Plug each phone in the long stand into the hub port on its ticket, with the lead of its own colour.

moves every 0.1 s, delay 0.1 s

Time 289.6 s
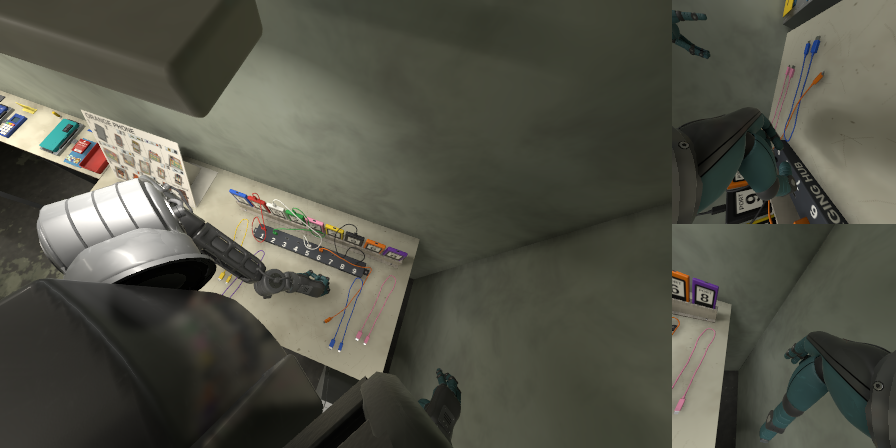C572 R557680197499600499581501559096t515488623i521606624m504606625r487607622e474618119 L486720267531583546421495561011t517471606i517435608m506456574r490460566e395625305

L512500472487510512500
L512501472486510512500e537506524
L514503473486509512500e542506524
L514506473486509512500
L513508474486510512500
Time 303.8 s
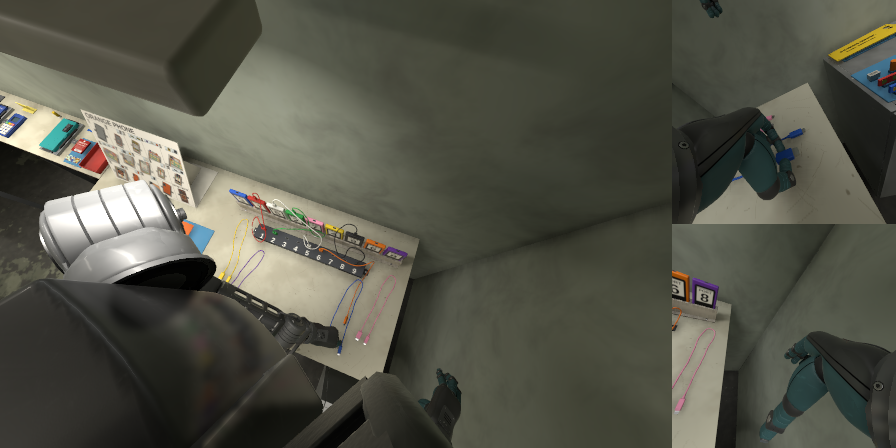C572 R557680197499600499581502559096t515488623i521606624m504606625r487607622e474618119 L491733219504600496401505516004t519467606i519441609m506455563r490457556e400638266

L484481527519501495500t499493497i501509495
L481483530519501496500t500492496i502510494
L481484533519501496500t500490495i503512493
L480486538519501495500t500489494i502513492
L478487540519501495500t500487493i501514491e480484512
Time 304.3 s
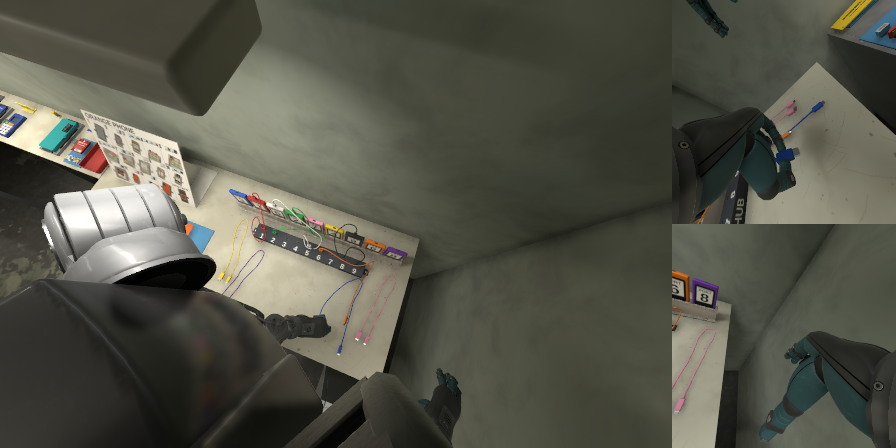C572 R557680197499600499581501559096t515488623i521606624m504606625r487607622e474618119 L482724237513595529402507520004t518467606i519441609m506455563r490457555e386629265

L477489542519501495500t501486492i502516490
L477491545519501495500t501485492
L477492545519501495500t501487493i499514491
L477494547519501495500t501489494i500513492
L477496547519501496500t501493497i501509495
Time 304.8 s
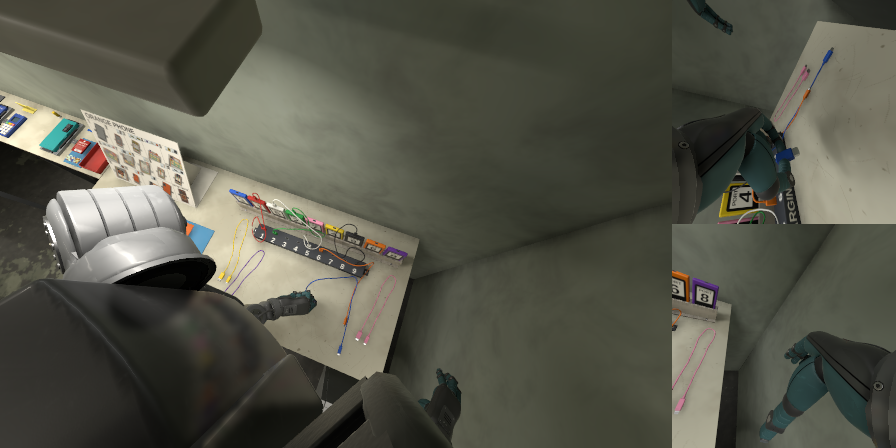C572 R557680197499600499581501559096t515488623i521606624m504606625r487607622e474618119 L471719261521579558403509524004t518467607i518441609m506455563r490457555e379622275

L477497548518500496500t501494496
L478499547518500495500
L479501547519501495500
L480503546519501496500
L481504544519501496500
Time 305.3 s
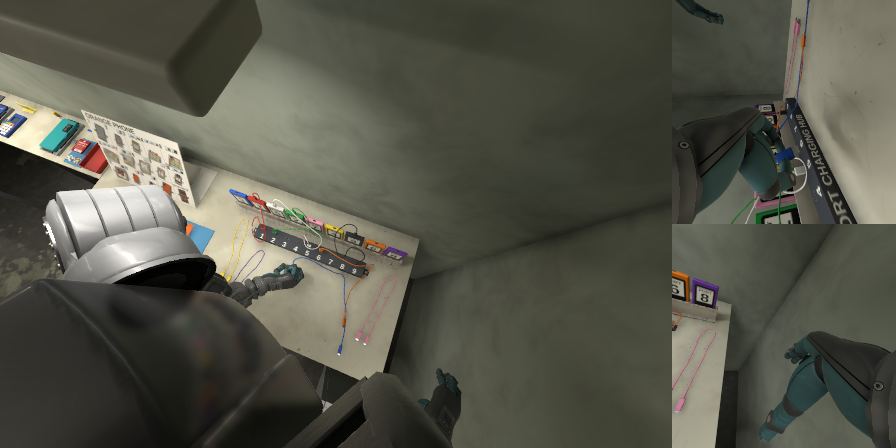C572 R557680197499600499581501559096t515488623i521606624m504606625r487607622e474618119 L460719286528554579404508528004t519467606i518441609m506455563r490457555e378619285

L483507542519500495500
L486509541518500495500t500493496
L489511540514500497500t500491496i502511494
L490513539509500498500t500492496i502510494
L493512531t500494497i502509495
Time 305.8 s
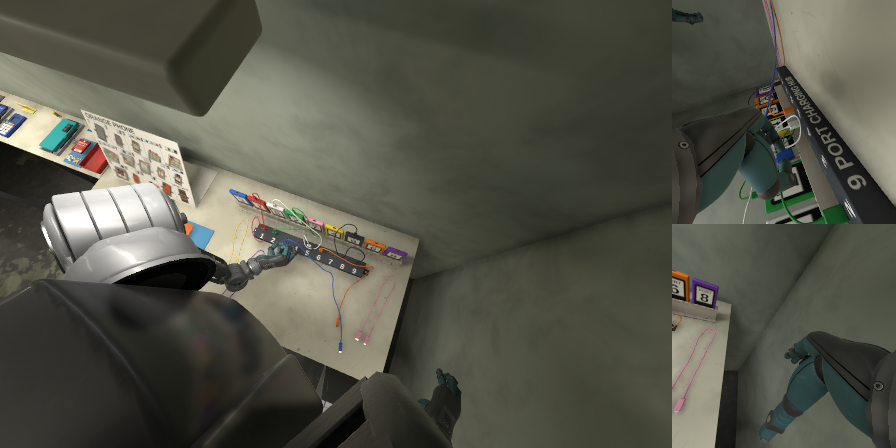C572 R557680197499600499581501559096t515488623i521606624m504606625r487607622e474618119 L453723307531529590405507531004t519467607i519441609m506455563r490457555e385624288

L497510520501500500500
L499506510
L500503505
hold
hold
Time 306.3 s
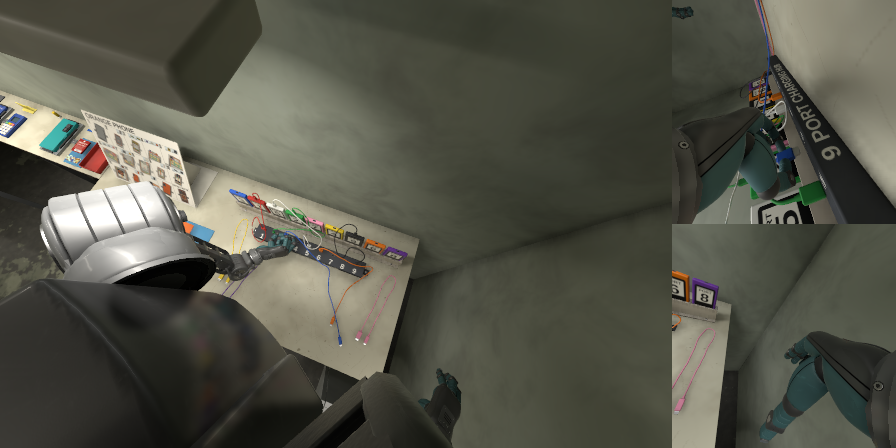C572 R557680197499600499581501559096t515488623i521606624m504606625r487607622e474618119 L452726313532528591405507531004t519467606i520441609m506455563r490457555e387626290

hold
hold
hold
hold
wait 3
L499503499501498501500
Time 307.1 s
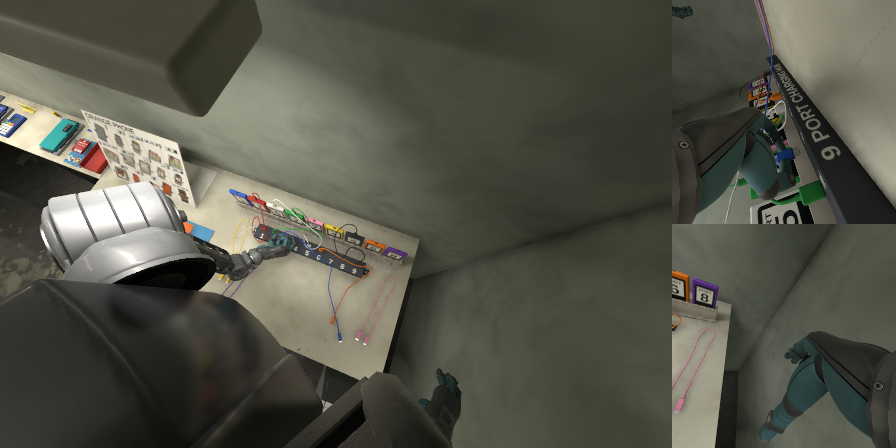C572 R557680197499600499581501559096t515488623i521606624m504606625r487607622e474618119 L452726313531528591405506531004t519467606i520441609m506455563r490457555e387626290

L498505498502497501500
L499506498502497501500
L500505500
L500505501
L500504499
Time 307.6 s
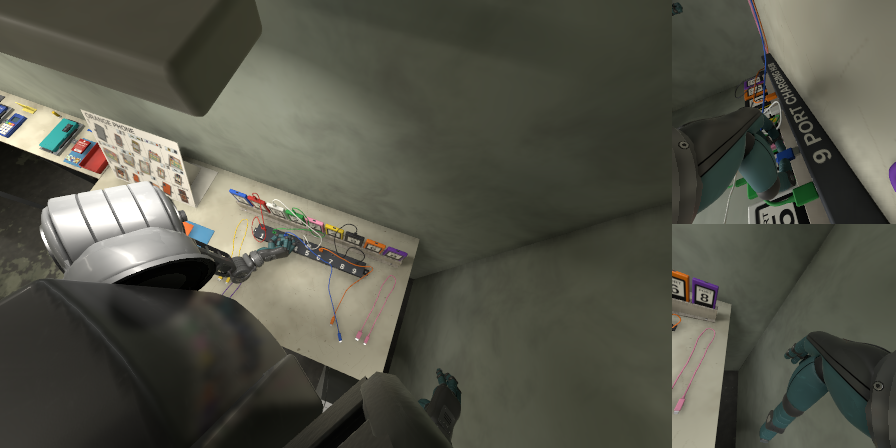C572 R557680197499600499581501559096t515488623i521606624m504606625r487607622e474618119 L451728313528526592404505528004t518467606i520441609m506455563r490457555e389628287

L500503499
L499502499t502492496i501510494
Lt502490495i501512493
L498502499t502489494i501513492
L498502498t502487493i502514491
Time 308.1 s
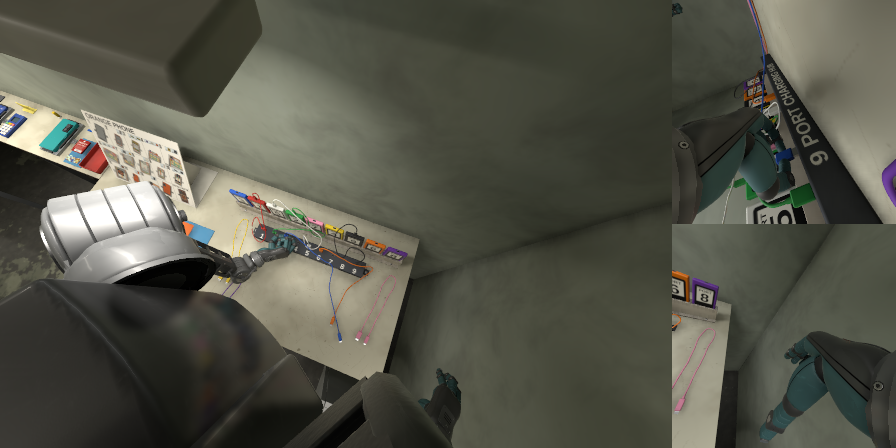C572 R557680197499600499581501559096t515488623i521606624m504606625r487607622e474618119 L451729313528527592404505528004t518467607i518441609m506455563r490457555e389629287

Lt502486492i503516490
L499501499t503485492
hold
Lt502485492i502516489
hold
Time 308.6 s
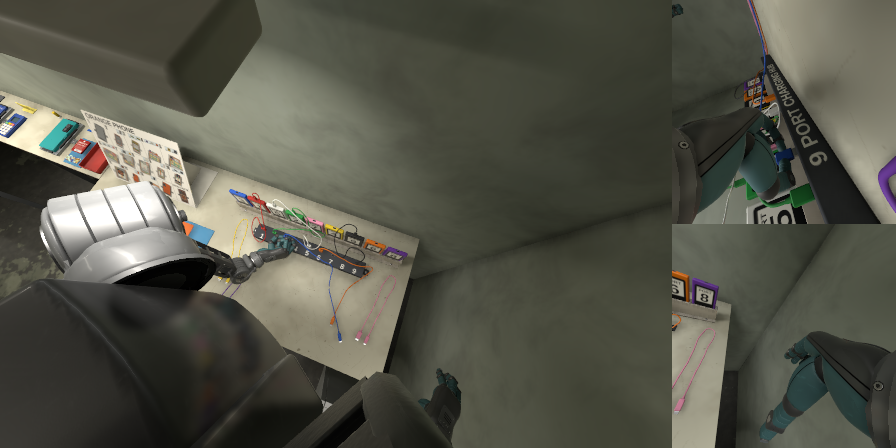C572 R557680197499600499581501559096t515488623i521606624m504606625r487607622e474618119 L451729312528527592404505528004t518467606i520441609m506455563r490457555e389629286

hold
hold
hold
L500501500t503482490i504518488
L500504500499500499500t504477486i505522484
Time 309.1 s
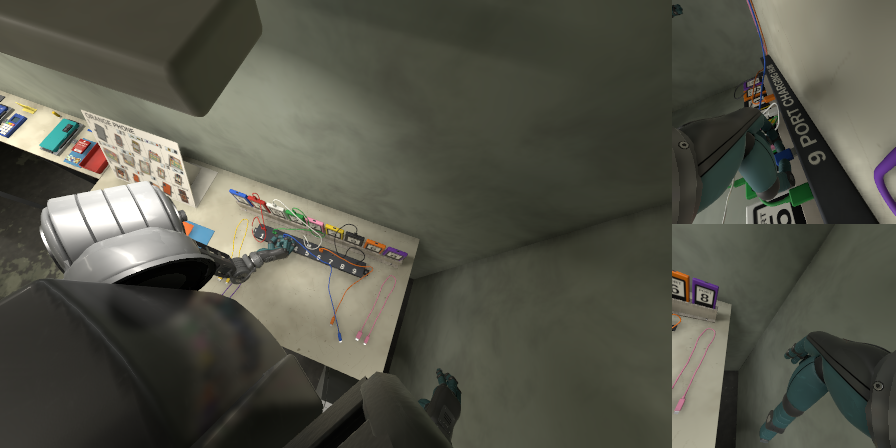C572 R557680197499600499581501559096t515488623i521606624m504606625r487607622e474618119 L451729312528527592404505528004t518467607i518441609m506455563r490457555e389629286

L499506500498500499500t504476485i506523483
L499507499497498499500t504475484i506524482
L498506498496496499500
L498506498495496499500
L498506498495498500500t507476484
